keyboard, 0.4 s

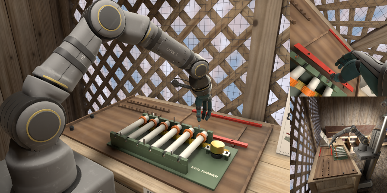R 193 349 725, -9 98 -16, 65 18 73, 26, tips 13 20 105, 18 58 105, 4 58 105. Base. Camera 1300, -1 34 94, 100 4 0

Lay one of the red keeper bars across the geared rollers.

> d4 f30 q1 j1
